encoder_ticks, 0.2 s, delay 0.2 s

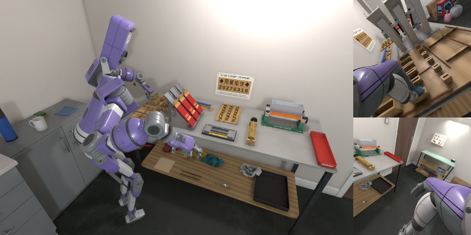R joints 133 136 -79 105 88 -80 13, 176 -617 321, 17 19 -97, 76 -65 1, 88, tips 15 -5 124, 24 98 126, 6 98 125, -10 40 66. L joints 70 74 -71 74 122 -51 -75, 455 423 59, -1 2 -100, -58 82 2, 0, tips 15 -38 125, 16 -55 126, 6 -43 74, -10 -40 66. Torso joints 470. Base. Camera -164 -1110 881, 44 72 -54, 85 -52 -1
3565,3593,1150,3248,3055,1134,2195,88,15,-5,124,24,98,126,6,98,125,-10,40,66,2842,2885,1244,2894,3442,1468,1196,0,15,-38,125,16,-55,126,6,-43,74,-10,-40,66,470,0,0,2048

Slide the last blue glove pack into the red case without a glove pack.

3565,3593,1150,3248,3055,1134,2194,88,15,-5,124,24,99,126,6,99,125,-10,40,65,2845,2888,1244,2900,3439,1466,1200,0,16,-45,122,18,-47,123,6,-43,71,-10,-40,63,470,0,0,2048
